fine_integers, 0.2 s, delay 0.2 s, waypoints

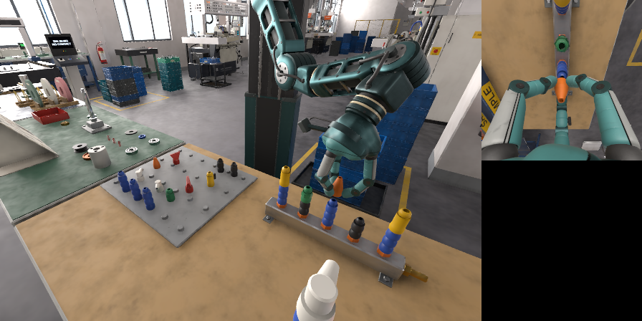R 403 328 150, 0 0 -100, -76 65 0, 18, tips 0 -17 152, 14 8 152, -16 9 151. Base. Camera 815 308 438, -76 -38 -52, -45 89 -1
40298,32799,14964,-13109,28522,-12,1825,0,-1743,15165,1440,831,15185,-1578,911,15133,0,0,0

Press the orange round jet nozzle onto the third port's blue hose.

40298,32799,13464,-12929,28659,-23,393,0,-32,14263,-670,-374,13781,528,-392,13826,1,1,0
